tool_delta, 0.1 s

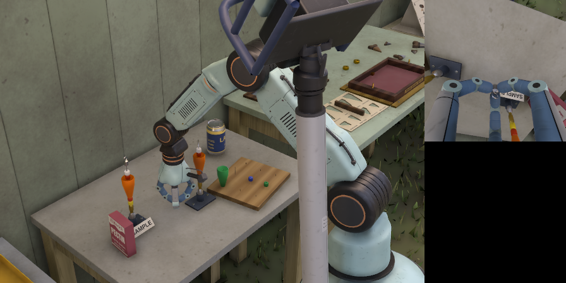R -124 1023 1338, 0 100 0, -83 0 -55, 9, tips 0 -13 132, 11 6 132, -10 5 132. Base. Camera 1119, -1 52 85, 100 2 0

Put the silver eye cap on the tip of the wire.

R496495488500500519491t500502499i498498499m503498498 B500500500
